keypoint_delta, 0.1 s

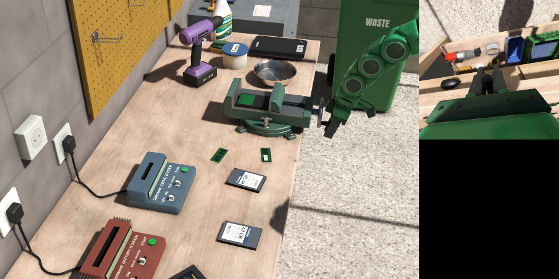R 381 1003 1367, -26 96 7, -25 0 -97, 19. Camera 984, -1 60 80, 100 1 0

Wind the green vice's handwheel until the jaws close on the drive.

R490484463500499495502500504
